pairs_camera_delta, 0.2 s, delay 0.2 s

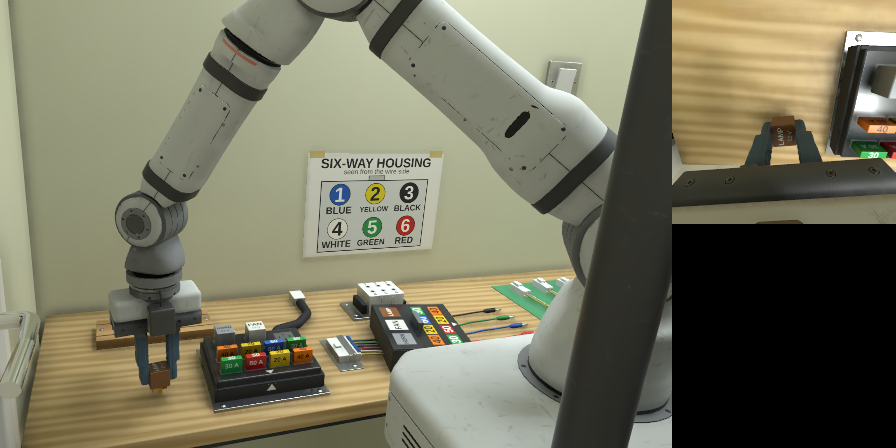R -245 202 797, -6 95 30, 88 -9 46, 26. Base. Camera 488, 7 -95 -30

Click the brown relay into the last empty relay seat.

position x=+23 y=-66 z=-6 rotation rx=-1.3 ry=+18.1 rz=+5.7 grip=-26 | base forward=+0 left=+0 turn_left=+0.0
